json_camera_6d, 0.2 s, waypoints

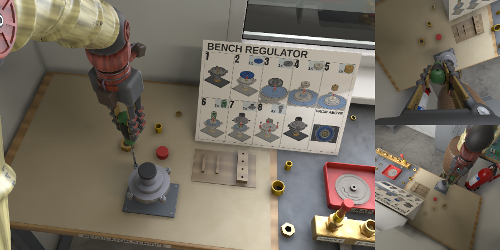R -133 2 866, 2 57 82, 90 35 -26, 30. Camera 950, 1 -61 -79
{"arm": {"position": [-0.133, 0.002, 0.866], "rotation": [0.437, -0.744, 0.506, 0.899, 0.348, -0.265], "gripper": 0.030}}

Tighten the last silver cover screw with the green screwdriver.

{"arm": {"position": [-0.131, 0.003, 0.872], "rotation": [0.437, -0.738, 0.514, 0.899, 0.351, -0.260], "gripper": 0.021}}
